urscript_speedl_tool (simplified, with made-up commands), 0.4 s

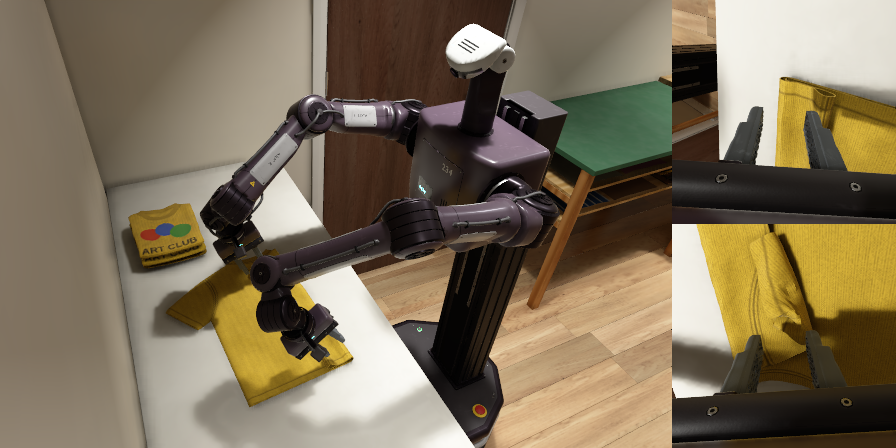R -186 888 932, 29 94 17, -82 34 -46, 38. L 22 885 679, 51 81 29, -71 59 -39, 36. Base. Camera 1753, 2 62 78, 100 -3 0

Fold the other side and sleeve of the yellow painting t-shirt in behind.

right: speedl(in_tool([0.004, -0.021, 0.012, -0.12, 0.00, 0.00]), a=5)
right: rq_move(142)
left: speedl(in_tool([0.002, 0.009, -0.005, -0.11, 0.01, 0.00]), a=5)
left: rq_move(172)
set_base([0.000, 0.000, 0.000])
